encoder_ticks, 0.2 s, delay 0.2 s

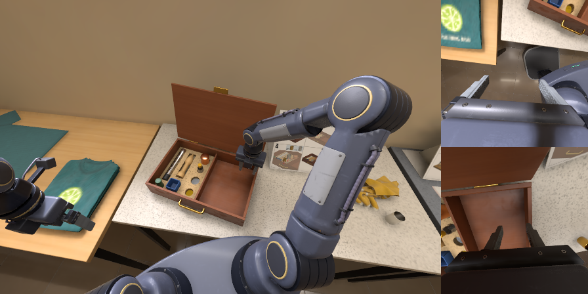R joints 8 29 7 114 -36 42 60, 415 -232 123, 1 1 -100, -57 -82 -1, 50. L joints 7 -15 -5 119 -22 73 -25, 272 330 302, 0 0 -100, -34 -94 0, 110. Torso joints 576. Base. Head -14 50. Camera 47 -19 766, 62 -15 -77, -24 -97 0
2141,2379,2126,3342,1641,2526,2736,50,2122,1878,1996,3407,1799,2875,1764,110,576,0,0,2048,1890,2617

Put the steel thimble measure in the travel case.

2327,2255,2095,3410,1680,2493,2497,56,2122,1878,1997,3407,1798,2875,1765,110,576,0,0,2048,1890,2617
